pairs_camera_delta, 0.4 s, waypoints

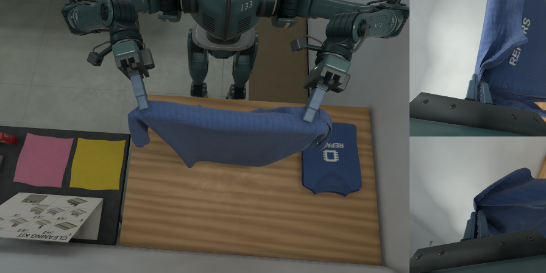R -134 -70 537, 27 96 -1, -5 2 100, 3. L 224 -42 534, -39 92 1, 9 3 100, 4. Base. Camera 2018, -1 -22 -98

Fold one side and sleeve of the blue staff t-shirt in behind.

R: position x=+0 y=+0 z=+0 rotation rx=-0.1 ry=+0.0 rz=+0.0 grip=-3 | L: position x=+0 y=+0 z=+0 rotation rx=-0.1 ry=+0.0 rz=+0.0 grip=-4 | base forward=+0 left=+0 turn_left=+0.0
